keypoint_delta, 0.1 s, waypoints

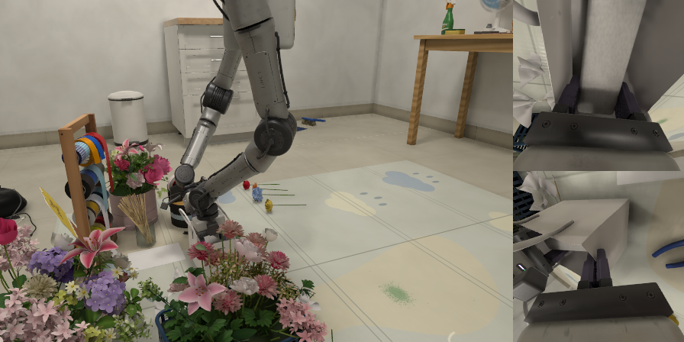R -207 606 1174, 34 80 -49, -33 59 74, 2. L -147 624 1048, 11 99 0, 91 -10 41, 54. Base. Camera 735, 0 34 94, 100 1 0

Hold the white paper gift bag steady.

R501502500499504503502499497 L510508503481507496488497500 B500500500
